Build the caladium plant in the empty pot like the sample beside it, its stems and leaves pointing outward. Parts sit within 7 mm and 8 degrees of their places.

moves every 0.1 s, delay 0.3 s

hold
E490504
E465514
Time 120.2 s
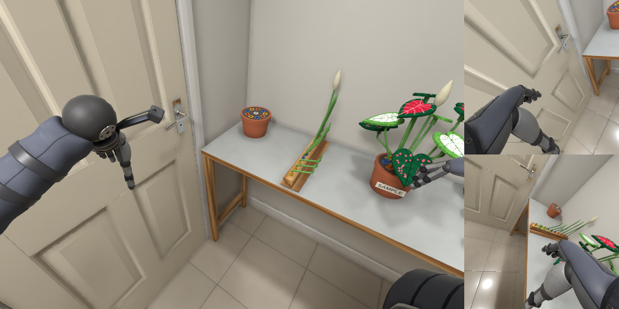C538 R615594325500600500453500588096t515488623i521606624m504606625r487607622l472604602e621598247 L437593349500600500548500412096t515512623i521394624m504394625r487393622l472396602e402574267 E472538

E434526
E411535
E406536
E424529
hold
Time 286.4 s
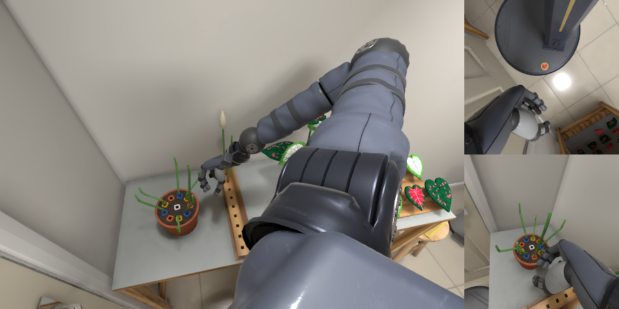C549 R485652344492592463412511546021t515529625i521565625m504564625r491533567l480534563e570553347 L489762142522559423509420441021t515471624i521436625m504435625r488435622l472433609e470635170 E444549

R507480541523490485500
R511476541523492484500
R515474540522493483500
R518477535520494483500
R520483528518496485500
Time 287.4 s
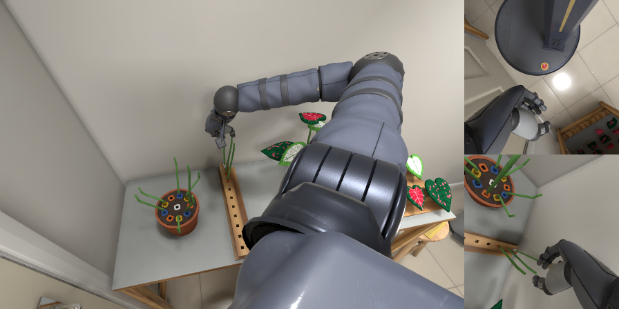C548 R497633385546581537412535532021t515529625i521565625m504564625r491533567l480534563e571560347 L489762142522559423509420441021t515471624i521436625m504435625r488435622l472433609e470635170 E444549

hold
hold
hold
Rt500484500i501490499m501488496
Ri500486495m501486493
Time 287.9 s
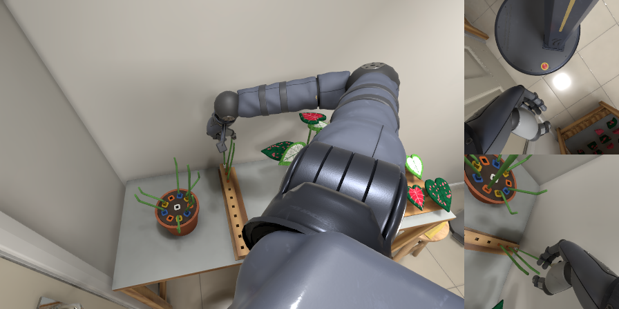C549 R498636385546580538412535533021t515529625i521565625m504564625r491533567l480534563e572563346 L489762142522559423509420441021t515471624i521436625m504435625r488435622l472433609e470635170 E444549

Ri500486495m501487493
Ri499486494m500488492
Ri499489495m500488492
Rm501489491
Rm501491492
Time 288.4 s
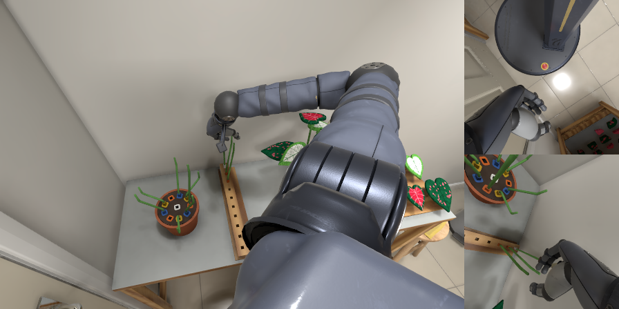C549 R498636385546580537412535533022t515514625i521551621m505550618r491533567l480534563e572563346 L489762142522559423509420441021t515471624i521436625m504435625r488435622l472433609e470635170 E444549

Rm500495493
Rm500497494
Rm500499495
Rm500499495
Rm500499495
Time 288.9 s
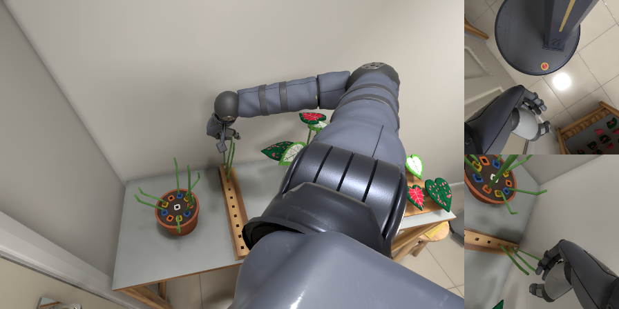C549 R498636385546580537412535533010t515513625i520541616m505536605r491533567l480534563e571563346 L489762142522559423509420441021t515471624i521436625m504435625r488435622l472433609e470635170 E444549

R500501500t500499500m500500498
R501506500501499500500m500500498
R502512501
R502516501
R501518500m500500498
R500518500
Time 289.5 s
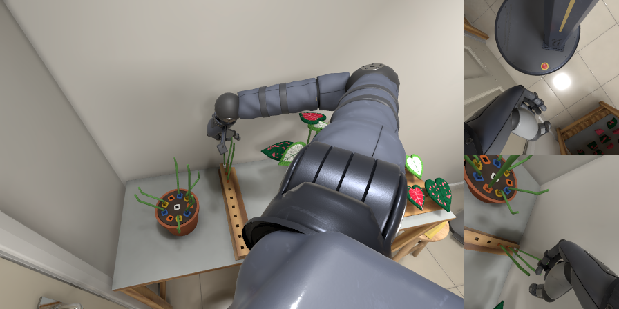C549 R498638385546580539412535532011t515512625i520541616m505535598r491533567l480534563e572564346 L489762142522559423509420441021t515471624i521436625m504435625r488435622l472433609e470635170 E444549

R500517500
R501514499
R502511499
R502507499
hold
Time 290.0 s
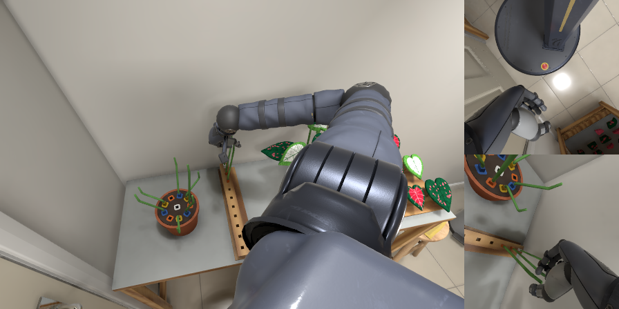C549 R499647386546580538412535532011t515512625i520541616m505534596r491533567l480534563e572573344 L489762142522559423509420441021t515471624i521436625m504435625r488435622l472433609e470635170 E444549

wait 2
Rt497504501
Rt497510499
Rt498511499
Rt500510499
Rt501510498
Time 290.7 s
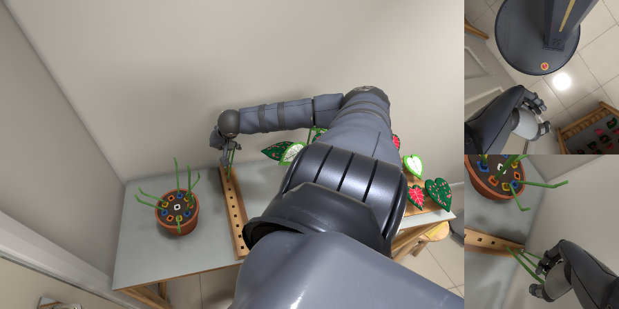C549 R499650385546580539412535532010t515513625i520541616m505534596r491533567l480534563e572575343 L489762142522559423509420441021t515471624i521436625m504435625r488435622l472433609e470635170 E444549

Rt500510498i500501500
Rt500510498
Rt499510498
hold
hold
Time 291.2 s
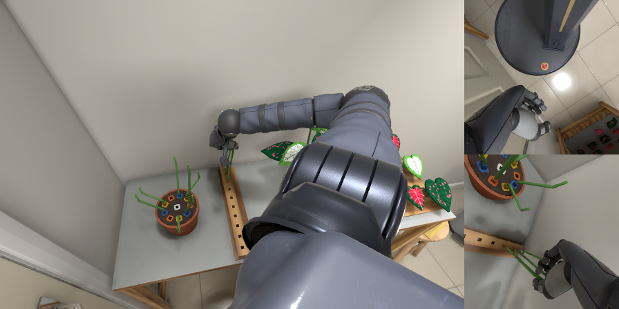C549 R499650385546580539412535532000t513524624i520543617m505535596r491533567l480534563e572574344 L489762142522559423509420441021t515471624i521436625m504435625r488435622l472433609e470635170 E444549

R498497499
R496492498
R497485499
R499480499
R500475499t501508499m500499500
R499471500
R493468502500498500500t501507499
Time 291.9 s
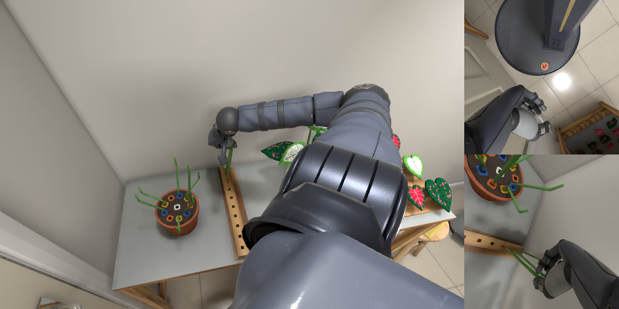C549 R498646385546580539412535532000t513526623i520544617m505536596r491533567l480534563e572573344 L489762142522559423509420441021t515471624i521436625m504435625r488435622l472433609e470635170 E444549

R486468504500494500500t500506498i500500499
R476475504500488500500t499506498m500498499
R467483504500483500500m500499499
R460489502500478500500
R456491499500475500500
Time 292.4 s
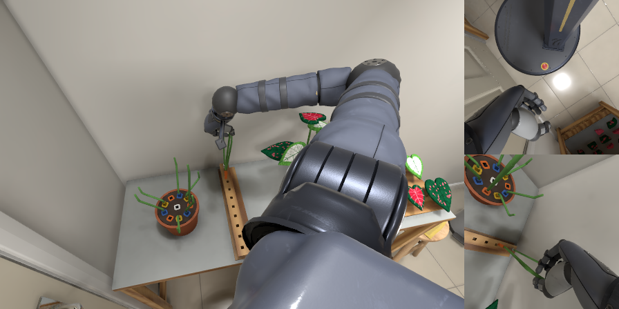C549 R495631386544580541411535528000t514527624i520544617m505537597r491533567l480534563e571562347 L489762142522559423509420441021t515471624i521436625m504435625r488435622l472433609e470635170 E444549

R454493494500473500500
R455493490500473500500
R458492487501472501500
R462491484500472501500
R467490480500472501500
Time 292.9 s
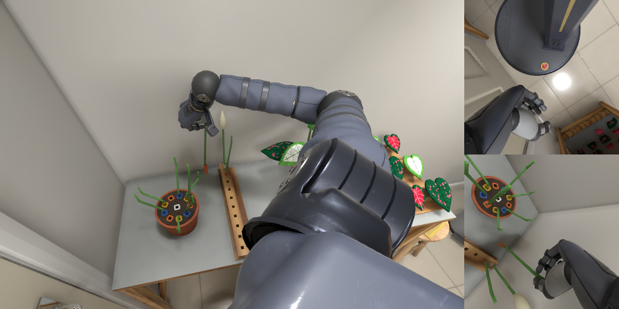C549 R473624386524580555407535490000t513527623i520545617m505537596r491533567l480534563e560581347 L489762142522559423509420441021t515471624i521436625m504435625r488435622l472433609e470635170 E444549

R470489478500472500500
R474488477500472500500
R477487475500472500500
R481486475500472500500
R485485474499472500500
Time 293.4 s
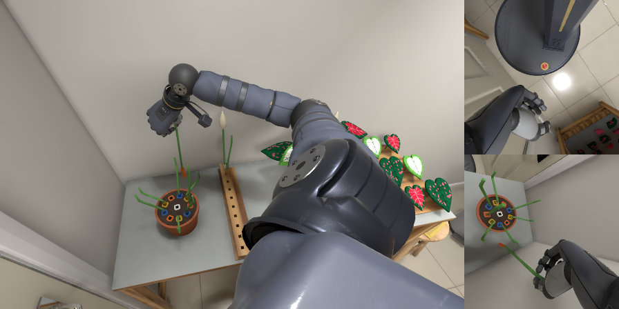C549 R453620378496580560421534449000t513527623i520545617m505537596r491533567l480534563e547587349 L489762142522559423509420441021t515471624i521436625m504435625r488435622l472433609e470635170 E444549

R490484475499472500500
R494484476500473500500
R498485478500473499500
R501487480500473499500
R503492485500477500500
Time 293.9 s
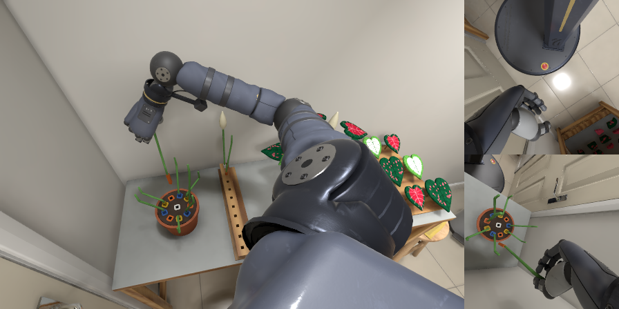C549 R441611362464580547463534414000t513527623i520545617m505537596r491533567l480534563e538587351 L489762142522559423509420441021t515471624i521436625m504435625r488435622l472433609e470635170 E444549

R504499490500481500500
R504508495500488500500
R502515498500494500500
R501519500
R500518500
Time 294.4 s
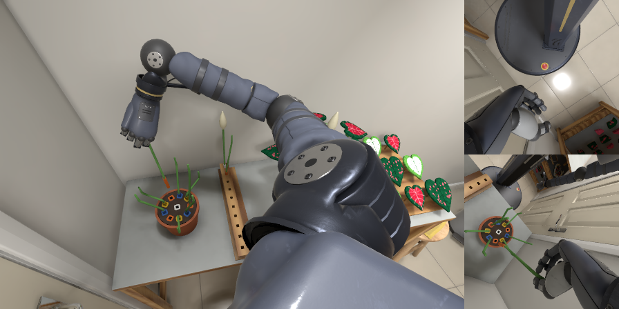C549 R441606352447580527505535406000t513527623i520545617m505537596r491533567l480534563e533586352 L489762142522559423509420441021t515471624i521436625m504435625r488435622l472433609e470635170 E444549

R500515499
R500511499
R500506500
hold
hold
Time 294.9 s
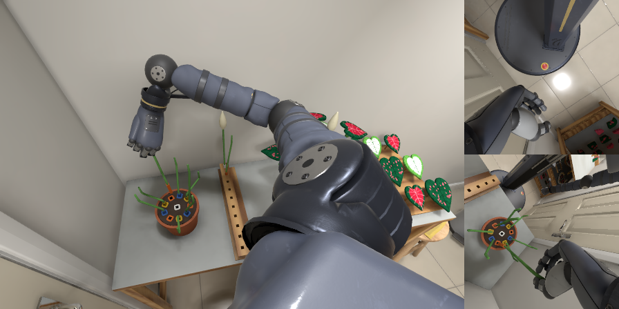C549 R441615351445580524510535407000t513527623i520545617m505537596r491533567l480534563e535589350 L489762142522559423509420441021t515471624i521436625m504435625r488435622l472433609e470635170 E444549

hold
R500502500499499500500
R501504500499498500500
R501505500499497501500
R500505501500497501500
R500505501500498501500
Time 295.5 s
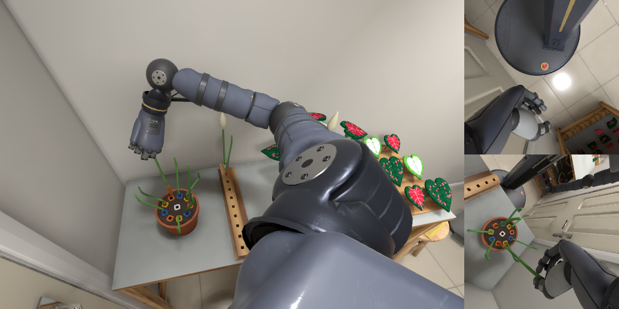C549 R441616351445580524510535407000t513527623i520545617m505537596r491533567l480534563e535589350 L489762142522559423509420441021t515471624i521436625m504435625r488435622l472433609e470635170 E444549

R500504500499498501500
R500504500499497501500
R500504500
R500502500500499500500
hold
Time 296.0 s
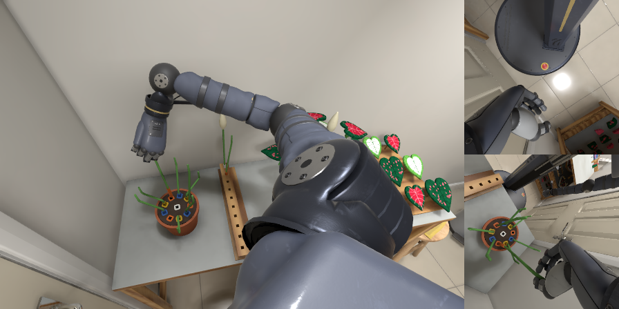C549 R441619352443580520514534407000t513527623i520545617m505537596r491533567l480534563e536590350 L489762142522559423509420441021t515471624i521436625m504435625r488435622l472433609e470635170 E444549

hold
hold
R499501500
R498502501
R498501501
hold
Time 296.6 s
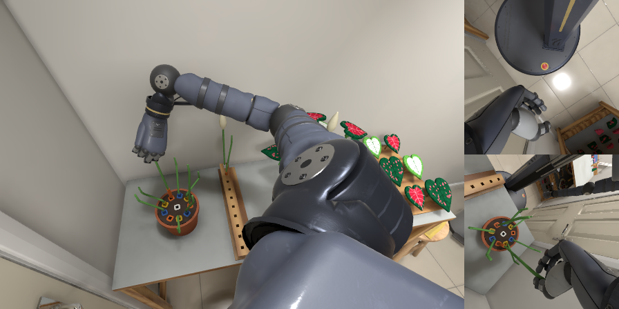C549 R441620352442579519516533407000t513527623i520545617m505537596r491533567l480534563e536591349 L489762142522559423509420441021t515471624i521436625m504435625r488435622l472433609e470635170 E444549

hold
hold
R500502500
R500505500
R500506499
R500505499
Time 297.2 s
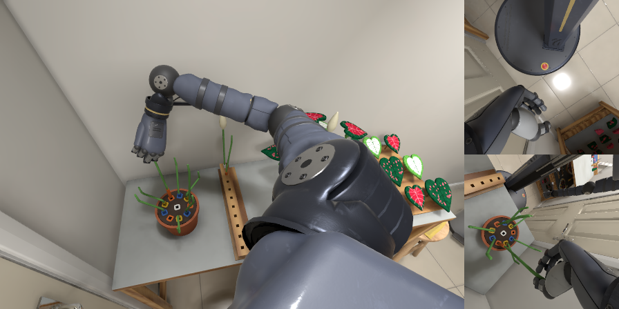C549 R441621352442579519516533407000t513527623i520545617m505537596r491533567l480534563e535591349 L489762142522559423509420441021t515471624i521436625m504435625r488435622l472433609e470635170 E444549

R500505500
R501504500
hold
hold
R500500500
